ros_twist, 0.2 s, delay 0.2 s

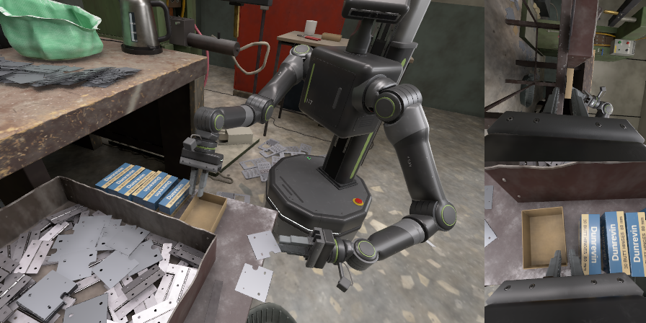R 682 153 49, 29 33 -90, 75 -66 0, 15. L 514 373 1, 87 -49 1, -1 0 100, 24. Camera 822 666 538, -39 -72 -58, -90 42 9

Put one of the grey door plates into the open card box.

right_twist: {linear: {x: 0.002, y: -0.001, z: -0.022}, angular: {x: -0.01, y: 0.00, z: 0.04}}
right_gripper: {position: 0.000}
left_twist: {linear: {x: 0.014, y: -0.010, z: 0.000}, angular: {x: 0.00, y: 0.00, z: 0.00}}
left_gripper: {position: 0.000}
